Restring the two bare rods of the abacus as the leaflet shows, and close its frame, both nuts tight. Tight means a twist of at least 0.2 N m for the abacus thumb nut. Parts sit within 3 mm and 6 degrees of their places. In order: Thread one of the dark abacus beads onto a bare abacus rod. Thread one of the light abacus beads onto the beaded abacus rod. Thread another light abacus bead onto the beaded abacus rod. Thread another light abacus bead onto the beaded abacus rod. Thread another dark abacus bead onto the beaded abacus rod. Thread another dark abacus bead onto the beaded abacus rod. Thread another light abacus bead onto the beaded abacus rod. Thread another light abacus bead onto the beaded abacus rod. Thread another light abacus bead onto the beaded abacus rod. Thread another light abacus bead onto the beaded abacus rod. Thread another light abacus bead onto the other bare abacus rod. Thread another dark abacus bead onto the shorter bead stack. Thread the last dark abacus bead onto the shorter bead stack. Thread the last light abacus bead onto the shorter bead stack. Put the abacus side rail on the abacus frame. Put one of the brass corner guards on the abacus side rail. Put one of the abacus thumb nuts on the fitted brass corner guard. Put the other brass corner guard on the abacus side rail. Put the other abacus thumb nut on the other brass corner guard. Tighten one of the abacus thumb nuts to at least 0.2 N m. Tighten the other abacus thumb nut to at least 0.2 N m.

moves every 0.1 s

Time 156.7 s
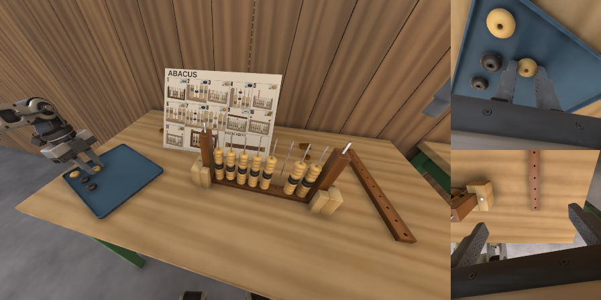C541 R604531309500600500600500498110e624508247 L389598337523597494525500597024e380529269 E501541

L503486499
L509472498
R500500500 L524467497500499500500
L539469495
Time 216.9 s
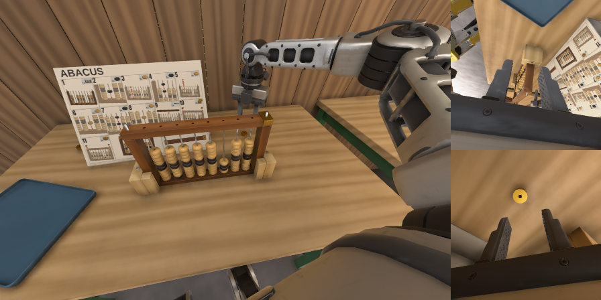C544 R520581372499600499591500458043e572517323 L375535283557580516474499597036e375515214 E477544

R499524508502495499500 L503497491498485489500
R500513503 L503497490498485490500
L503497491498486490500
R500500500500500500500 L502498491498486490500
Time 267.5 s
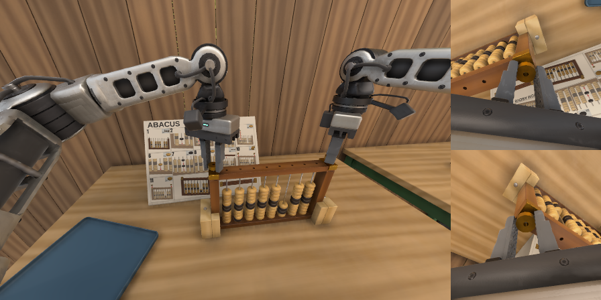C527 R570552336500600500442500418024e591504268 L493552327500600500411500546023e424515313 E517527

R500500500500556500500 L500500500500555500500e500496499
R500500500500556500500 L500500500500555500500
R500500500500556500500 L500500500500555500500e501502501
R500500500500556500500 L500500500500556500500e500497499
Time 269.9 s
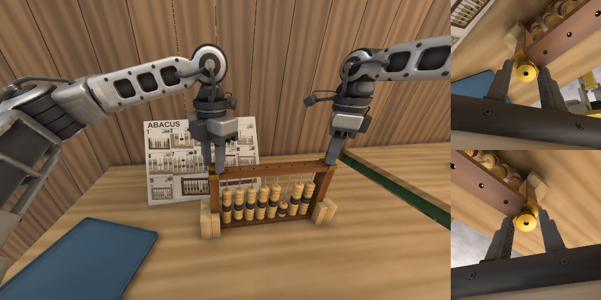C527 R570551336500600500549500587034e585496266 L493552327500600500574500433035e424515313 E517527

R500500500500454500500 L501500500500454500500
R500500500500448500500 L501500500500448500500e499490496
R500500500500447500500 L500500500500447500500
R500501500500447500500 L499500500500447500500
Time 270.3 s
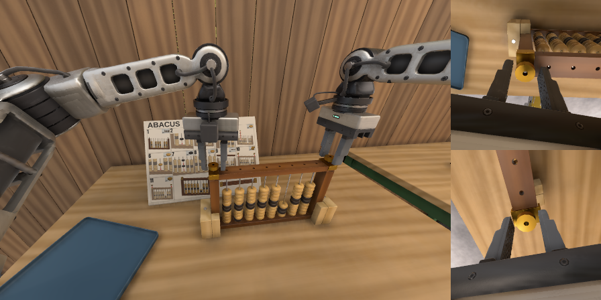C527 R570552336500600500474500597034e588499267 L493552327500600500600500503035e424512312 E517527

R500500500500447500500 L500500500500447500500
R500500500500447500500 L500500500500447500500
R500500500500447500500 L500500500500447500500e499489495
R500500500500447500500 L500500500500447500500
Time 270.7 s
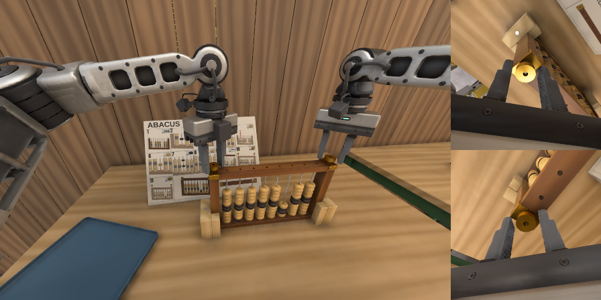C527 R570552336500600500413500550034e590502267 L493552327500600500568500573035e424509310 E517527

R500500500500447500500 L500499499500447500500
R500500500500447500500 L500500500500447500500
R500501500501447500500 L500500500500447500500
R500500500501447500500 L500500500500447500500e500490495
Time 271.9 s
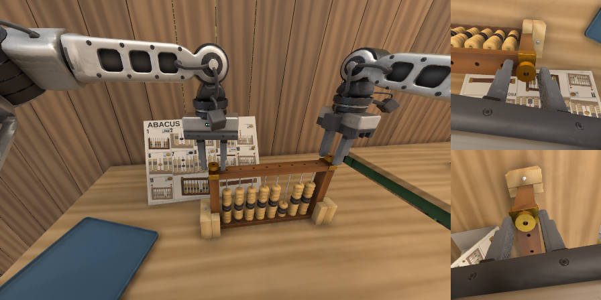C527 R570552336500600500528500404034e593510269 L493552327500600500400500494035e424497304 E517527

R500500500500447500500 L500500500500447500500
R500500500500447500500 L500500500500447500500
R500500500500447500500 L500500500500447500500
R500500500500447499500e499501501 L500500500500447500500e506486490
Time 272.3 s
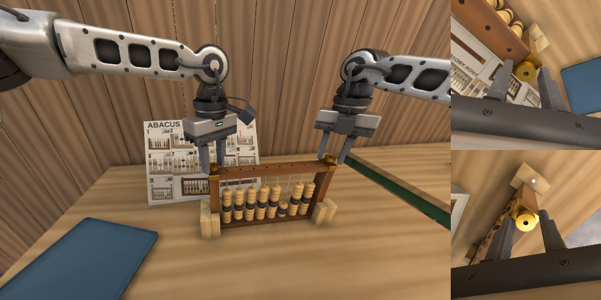C527 R570552336499600500588500452034e594512270 L493552327500600500434500425035e425492301 E517527

R500500500500449499500 L500500500500449500500
R500499500500457500500 L500500500500457500500
R500500500500468500500 L500500500500468500500
R500500500500483500500 L500500500500483500500
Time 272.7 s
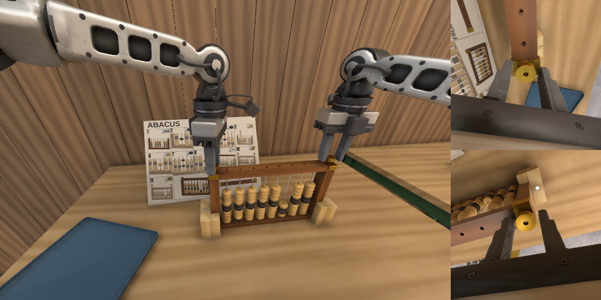C527 R570552336500600500600500507034e594512270 L493552327500600500485500401035e427487297 E517527

R500500500500494500500
hold
R500500500500500500465 L500500500500500500465
R500500500
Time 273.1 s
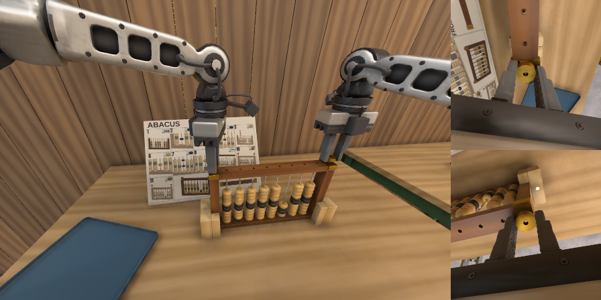C527 R570551336500600500600500510025e594512270 L493552327500600500487501401023e427487297 E517527

hold
hold
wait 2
R500500500500512500500 L500500500500512500500
R500500500500525500500 L500500500500525500500
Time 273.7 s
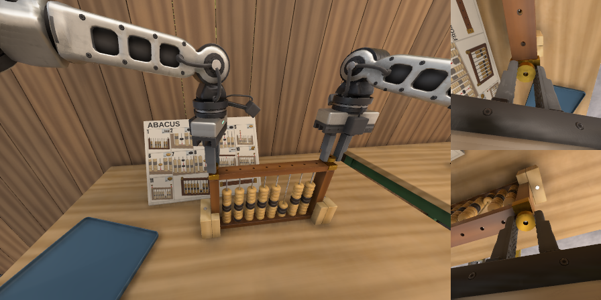C527 R570551336500600500600500497024e594512270 L493552327500600500475500403023e427488297 E517527

R500500500500538500500 L500500500500538500500
R500500500500547500500 L500500500500547500500
R500500500500552500500e498493499 L500500500500551500500
R500500500500553500500 L500500500500552500500
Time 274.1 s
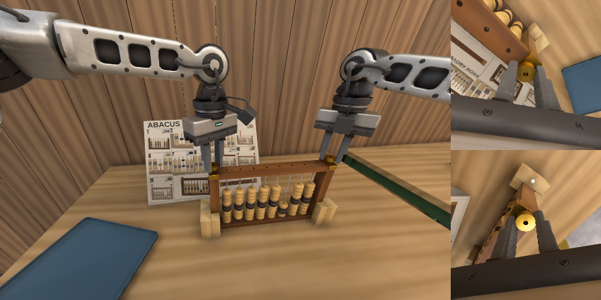C527 R570552336500600500575500434024e593511270 L493552327501600500419501441023e425493301 E517527

R500500500500552500500 L500500500500553500500e498509506
R500500500500552500500 L500500500500553500500
R500500500500553500500 L500500500500552500500
R500500500500553500500 L500500500500552500500
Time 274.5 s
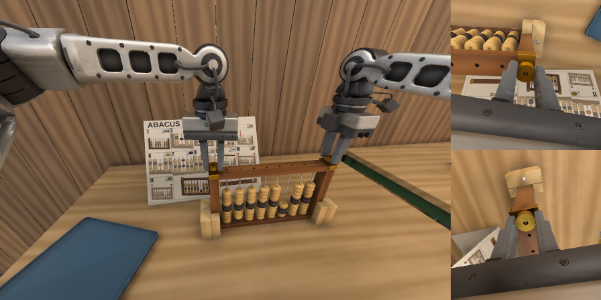C527 R570551336500600500507500400024e593509269 L493552326500600500401500515023e424497304 E517527

R500500500500552500500 L501500500500553500500
R500500500500552500500 L501500500500553500500e500508505
R500500500500553500500 L501500500500552500500
R500500499500553500500e498492497 L501500500500552500500
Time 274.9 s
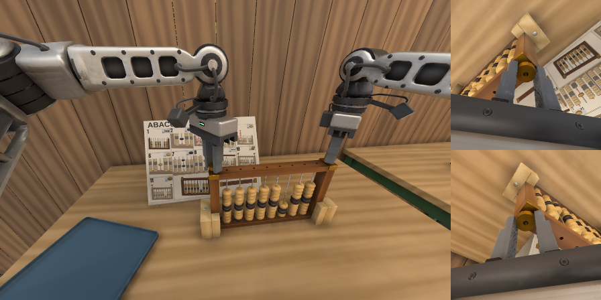C527 R570552337500600500434500425024e592508269 L493552327500600500441500581023e424501306 E517527

R500500499500552500500 L501500500500553500500
R500500499500552500500 L501500500500553500500
R500500500500552500500 L501500500500552500500
R500500500500553500500 L501500500500552500500e500507503
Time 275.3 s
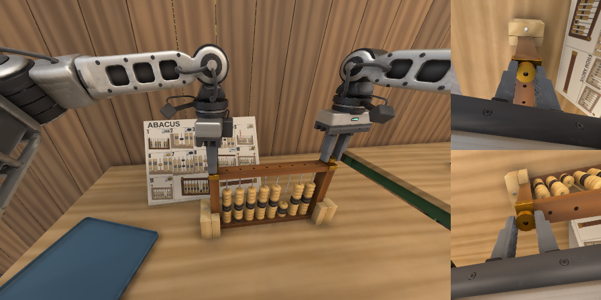C527 R570552336500600500400500492024e591505268 L493552327500600500514500599023e423506309 E517527

R500500500500553500500 L501499500499553500500
R500500499500552500500 L501499500500553500500
R499500499500552500500e496491498 L501499500500552500500
R499500499500553500500 L501499500499552500500
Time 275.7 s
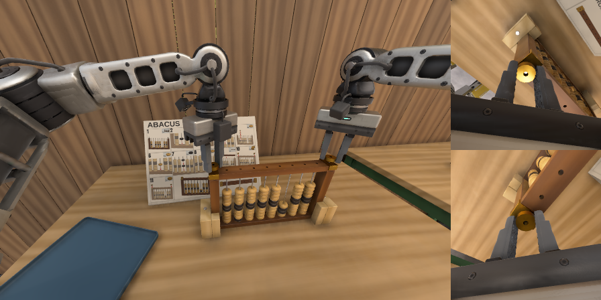C527 R570552336500600500424500565024e590503267 L493552327499600500580500560023e424509310 E517527

R499500500500553500500 L501499500499553500500e500506503
R499500500500552500500 L501499500500553500500
R499500499500552500500 L501499499500553500500
R499499500500552500500 L501499499500552500500
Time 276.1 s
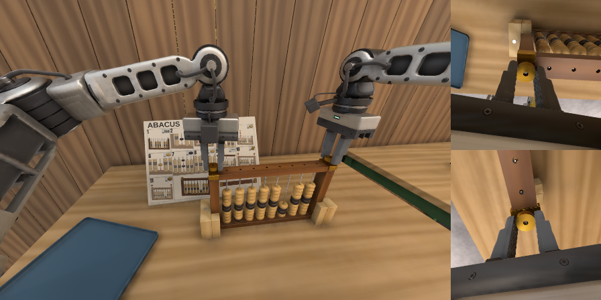C527 R570552336500600500492500600024e589500266 L493552327499600500599501486023e424513312 E517527

R499499500500552500500 L500499500499552500500e501505502
R499499500500551500500 L500499500499551500500
R499499500500543500500 L500499499500543500500
R499499500500532500515 L501499499500532500515
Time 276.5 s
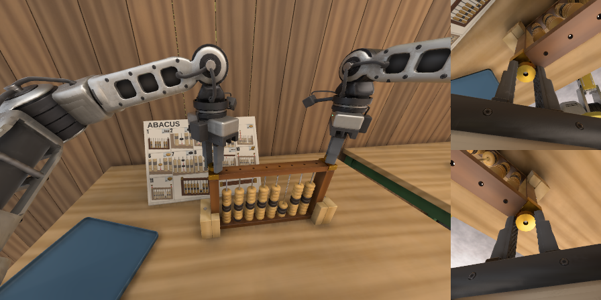C527 R570552336500600500556500583024e586498266 L493552327499600500568501427023e424516313 E517527

R499499500500517500510 L501499500500517500512
L500499500500506500500
R501501500500501500500
R501501500500499500500 L500501500500498500500
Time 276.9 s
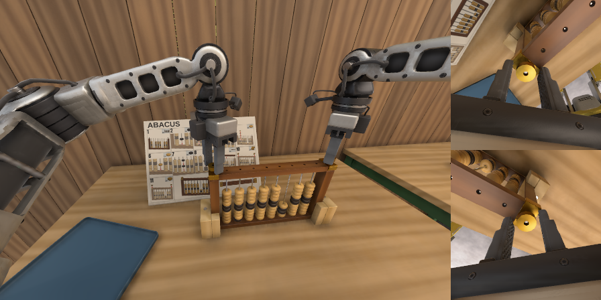C527 R570552336500600500564500577034e586497266 L493552327499600500561501420035e425516313 E517527

R501501500500492500500 L500501500500492500500
R500500500500482500500 L500501500500483500500
R500500500500468500500e502501500 L500500500500468500500e498493497
R500500500500455500500 L500500500500454500500
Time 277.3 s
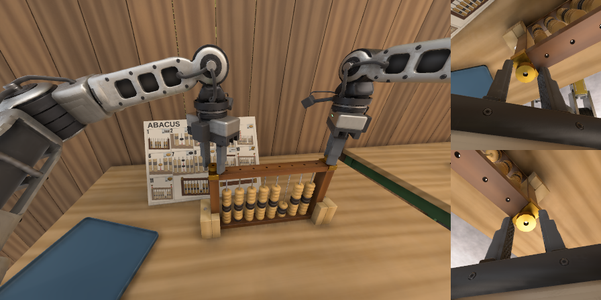C527 R570552336500600500533500594034e587498266 L493552327499600500585501447035e425515313 E517527

R500501500500448500500 L500500500500448500500
R500501500500447500500 L500500500500447499500
R500500500500447500500 L500500500500447500500e498491496
R500500500500447500500 L500500500500447500500
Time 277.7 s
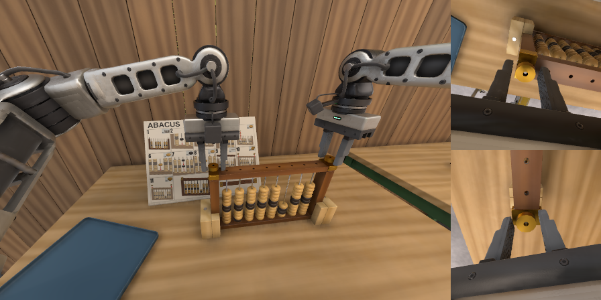C527 R570552336500600500456500590034e589501267 L493552327500600500597501522035e424512312 E517527

R501500500500447500500 L500500500500446500500
R501500500500447500500 L500500500500446500500
R500500500500446500500 L500500500500447500500e499491495
R500500500500446500500e501504501 L500500500500447500500
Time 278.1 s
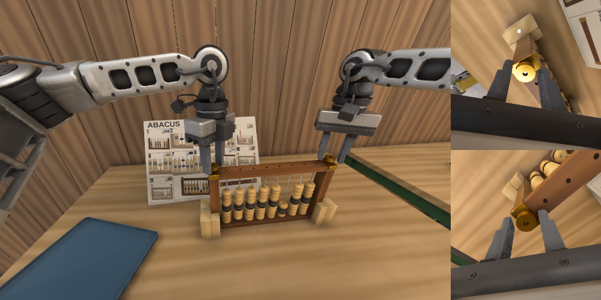C527 R570552336500600500405500531034e591504268 L493552327500600499552501585035e424508310 E517527

R500500500500447500500 L500499500500447500500
R499500500500447500500 L500500500500447500500
R500500500500447500500 L500500500501447500500
R500500500500447500500 L500500500500447500500e500489495
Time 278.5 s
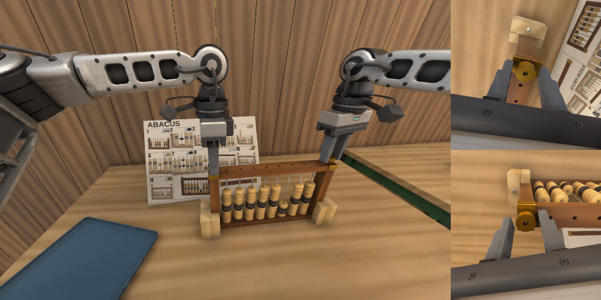C527 R570551336500600500411500455034e592506268 L493552327500600500476500597035e423505308 E517527

R500500500500447500500 L500499499500447500500
R500500500500447500500 L500500500500447500500
R500500500500447500500 L500501500500447500500
R500500500500447500500 L500500500500447500500e502488493
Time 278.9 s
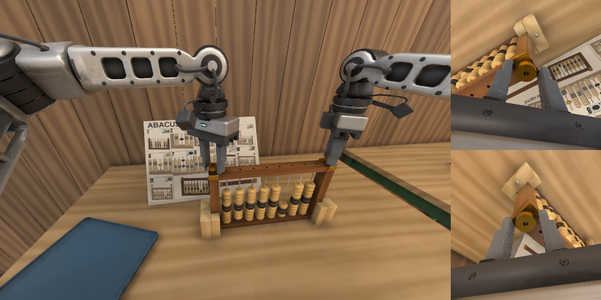C527 R570552336500600500469500405034e593508269 L493552327500600500414501551035e423501306 E517527

R500500500500447500500 L500500500500447500500
R500500500500447500500e500502501 L500499500500447500500
R500501500500447500500 L500500500500447500500
R500500500500447500500 L500500500500447501500
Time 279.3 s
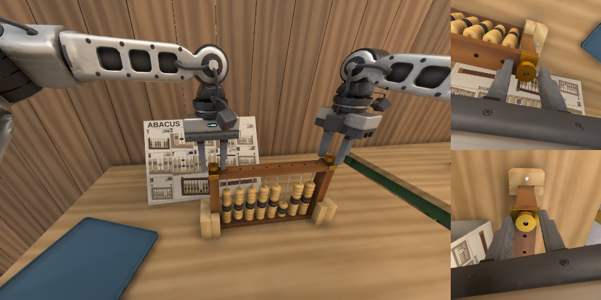C527 R570552336500600500546500411034e593510269 L493552327500600500403500475035e424496303 E517527

R500500500500447500500 L500500500500447500500
R500500500500447500500 L500499500500447500500e504486491
R500500500500446500500 L500500500500447500500
R500500500500448500500 L500500500500448500500
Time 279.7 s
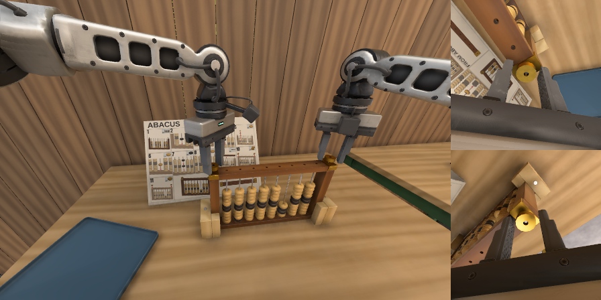C527 R570552336499600500596501471034e594512270 L493552327500600500450500414035e426491300 E517527

R500500500500457499500 L500500500500457500500
R500500500500469499500 L500500500500469500500
R500500500500483500500 L500500500500483500500
L500500500500494500500
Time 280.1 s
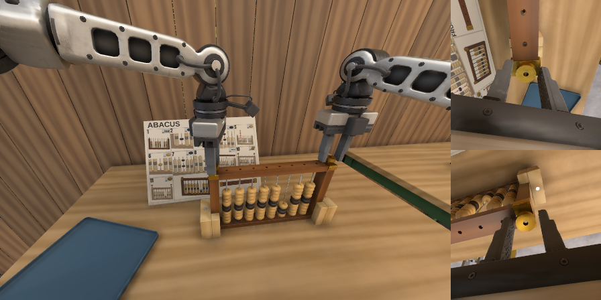C527 R570552336500600500600500509034e594513270 L493552327500600500487500401035e427488298 E517527

hold
R500500500500500500465 L500500500500500500465
hold
hold
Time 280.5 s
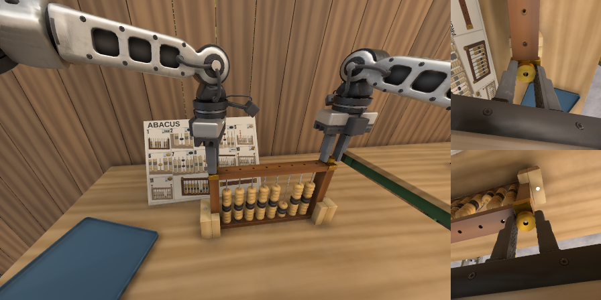C527 R570552336500600500600500509025e594513270 L493552327500600500487500401023e427488298 E517527

hold
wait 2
R500500500500512500500 L500500500500512500500
R500500500500525500500 L500500500500525500500
R500500500500538500500e499494498 L500500500500538500500
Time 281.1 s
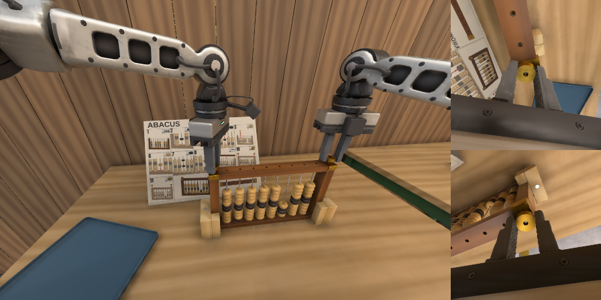C527 R570552336500600500599500485025e594513270 L493552327500600500463500407023e426489299 E517527

R500500500500547500500 L500500500500547500500
R500500500500551500500 L500500500500552500500e497510507
R500500500500552500500 L500500500500553500500
R500500500500553500500 L500500500500552500500
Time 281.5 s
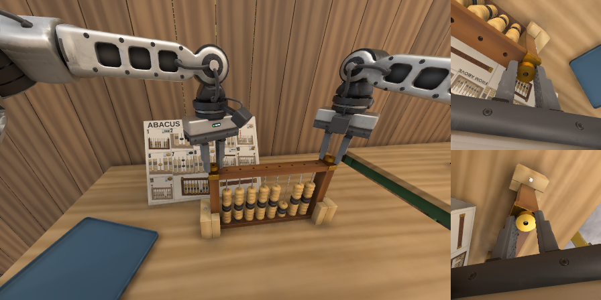C527 R570552336500600500569500427025e593511269 L493552326500600500413500450023e425494302 E517527

R500500500500553500500 L500500500500552500500
R500500500500553500500 L501500501500552500500
R500500500500552500500 L501500500500553500500e500508505
R500500500500552500500e498493498 L501500500500553500500
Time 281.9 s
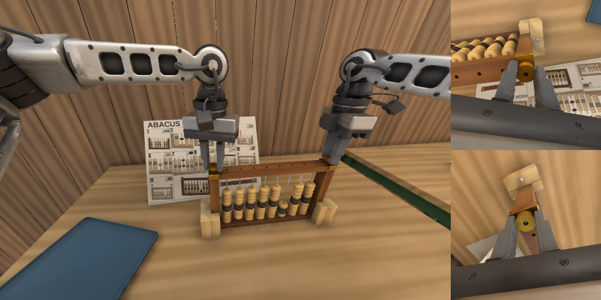C527 R570552336500600500488500401025e593509269 L493552327500600500406500535023e424499305 E517527

R500500500500552500500 L501500500500552500500
R500500500500553500500 L501500500500552500500
R500500500500553500500 L501500500500553500500
R500500499500552500500 L501500500500553500500
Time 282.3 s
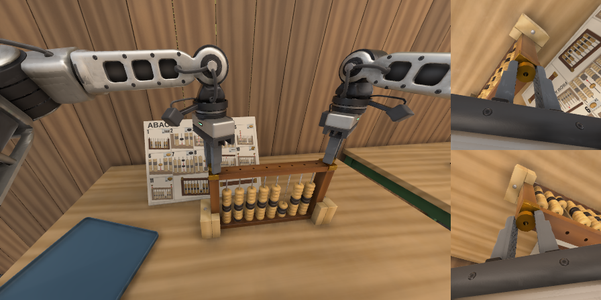C527 R570552336500600500421500439025e592507269 L492552327500600500458500591023e423503307 E517527

R500500499500552500500 L501500500500552500500e500508504
R500500500500553500500e496492498 L501500500500552500500
R500500500500553500500 L501500500500553500500
R500500500500552500500 L501500500499553500500
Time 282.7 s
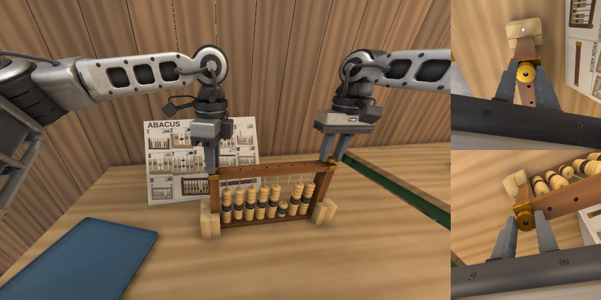C527 R570552336500600500401500512025e591504268 L493552327500600500534500594023e423507309 E517527

R500500499500552500500 L501500500499553500500e501506503
R500500499500553500500 L501499499499552500500
R500500499500553500500 L501499499500552500500
R500500500500552500500 L501499500499553500500
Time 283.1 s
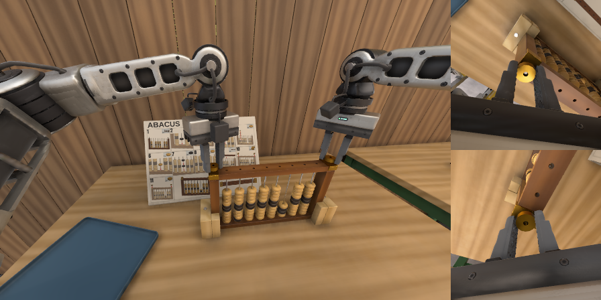C527 R570552336500600500438500578025e590502267 L493552327500600500590500543023e424510311 E517527

R500500500500552500500 L501499500499553500500
R500499500500553500500e494491498 L501499499500552500500e501505502
R500499500500553500500 L501499499500552500500
R500499500500552500500 L501499499500553500500
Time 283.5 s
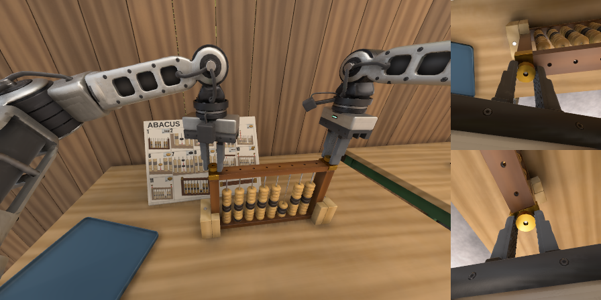C527 R570552336500600500511500599025e588499266 L493552327500600500595500467023e424514312 E517527

R500499500500551500500 L501499500500551500500
R500499500500543500500 L500499500500543500500e501502501
R500499500500531500514 L500499500500532500515
R500499500500517500510 L500499500500517500512
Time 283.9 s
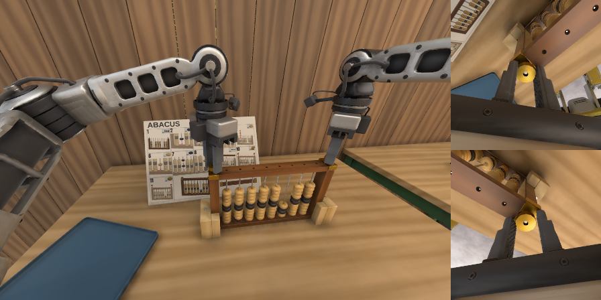C527 R570552336500600500562500578039e586497266 L493552327500600500562500422023e424516313 E517527

L500499500500506500500
hold
hold
hold
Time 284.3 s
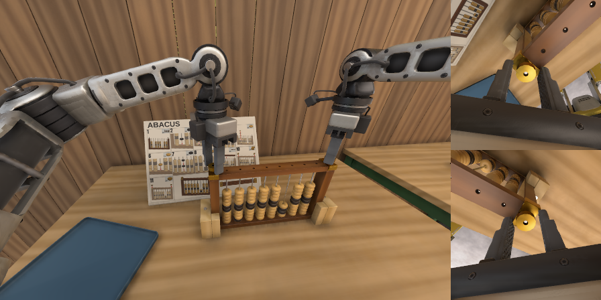C527 R570552336500600500564500577035e586497266 L493552327500600500560500420035e424516313 E517527

R500501500500499500500 L500500500500498500500
R500501500500492500500 L500501500500492500500
R500501500500483500500 L500501500500483500500
R500500499500468500500 L500501500500468500500
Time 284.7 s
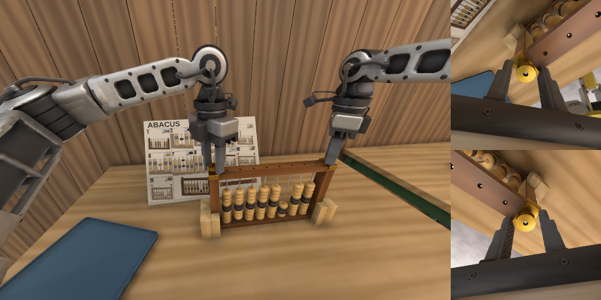C527 R570552336500600500549500587035e587498266 L493552327500600500574500433035e424516313 E517527

R500500500500454500500 L500501500500454500500
R500500500500448500500 L500500499500448500500
R500500500500447500500 L500500500500447500500e499490496
R500500500500447500500 L500500500500447500500
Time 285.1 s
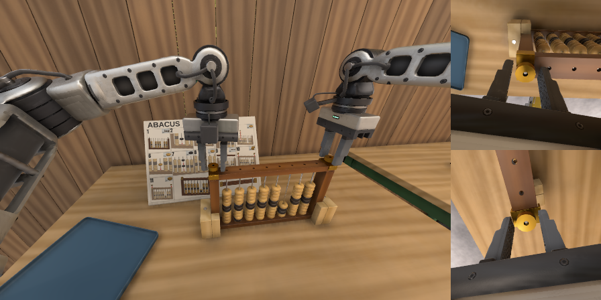C527 R570552336500600500474500597035e589501267 L493552327499600500600501503035e424513312 E517527

R500501500500447500500e503504501 L500499500500447500500
R500500500500447500500 L500500500500447500500
R500500500500447500500 L500500500500447499500
R500500500500447500500 L500500500500447499500e499492496
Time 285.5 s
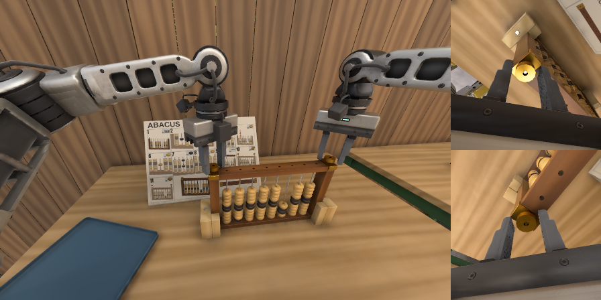C527 R570552336500600500413500550035e590503267 L493552327500600500568500573035e424510311 E517527

R500500500500447500500 L500500500500446500500
R500500500500447500500 L500500499500446500500
R500500500500447500500 L500500500500447500500
R500500500500447500500 L500500500500447500500e500489495
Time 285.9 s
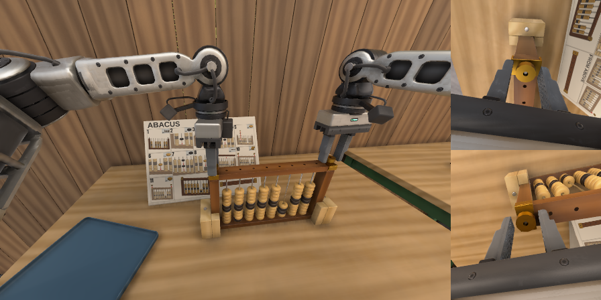C527 R570552336500600500404500473035e592506268 L493552327500600500495500600035e423507309 E517527

R500500500500447500500 L500499500500447500500
R500500500500447501500 L500500500500447500500
R500500500500447500500e501503500 L500500500500447500500
R500501500500447500500 L500500500500447500500e502489494
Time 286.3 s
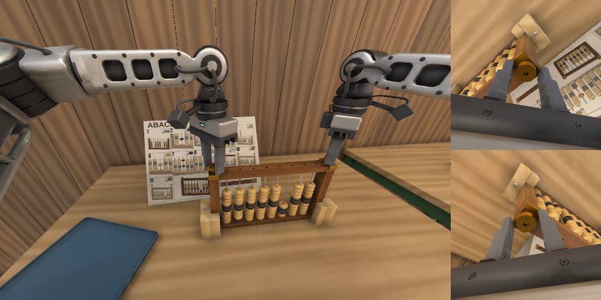C527 R570552336500600500451500413035e593508268 L493552326500600500426500567035e423503307 E517527

R499500500500446500500 L500500500500447500500
R500500500500446500500 L500500500500447500500
R500500501500447500500 L500500500500447500500
R500500500500447500500 L500500500500447500500e503487492
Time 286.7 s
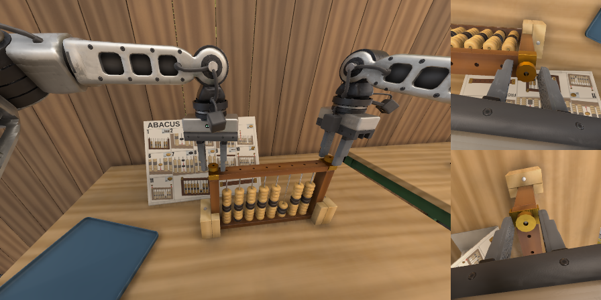C527 R570552336500600500528500404035e593510269 L493552327501600500400501494035e424498305 E517527

R500500500500447500500 L500500500500447500500
R501500500500447500500 L500499500500447500500
R500500500500447500500 L500499500500447500500
R500500500500447500500e500501501 L500500500500447500500
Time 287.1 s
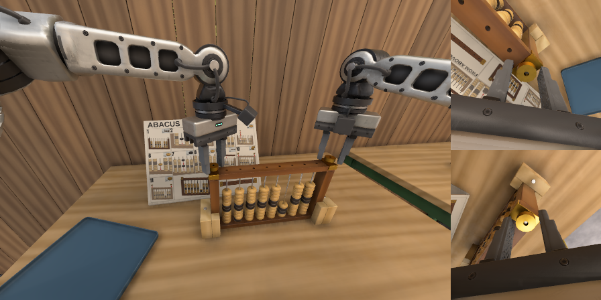C527 R570552336500600500588500452035e594512270 L493552327501600500434501425035e425493301 E517527

R500500500500449500500 L500500500500448501500
R500500500500457500500 L500500500500457500500
R500500500500468500500 L500500500500469500500e504490493
R500500500500483500500 L500500500500483500500
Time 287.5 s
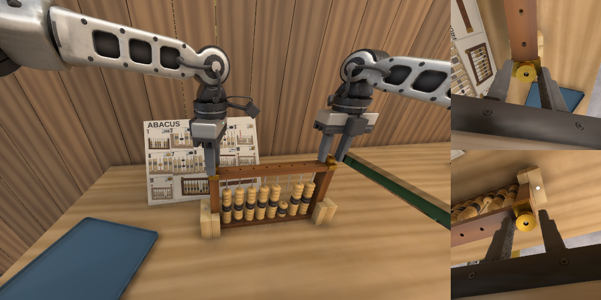C527 R570552336499600500600501504035e594513270 L493552327500600500482500402035e427489298 E517527

R500500500500494500500
hold
R500500500500500499465 L500500500500500500465
L500500500
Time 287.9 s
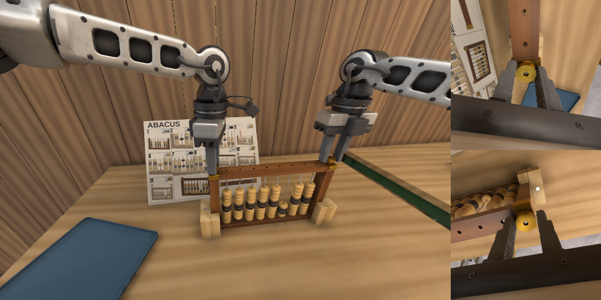C527 R570552336500600500600500510025e594513270 L493552327500600500487500401023e427488298 E517527

hold
hold
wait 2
R500500500500512500500 L500500500500512500500
R500500500500525500500 L500500500500525500500
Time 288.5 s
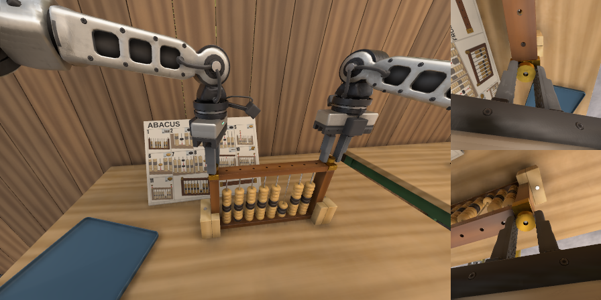C527 R570552336500600500600500497025e594513270 L493552327500600500475500403023e427488298 E517527

R500500500500538500500 L500500500500538500500
R500500500500547500500 L500500500500547500500
R500500500500552500500 L500500500500552500500
R500500500500553500500e499494498 L500500501500552500500
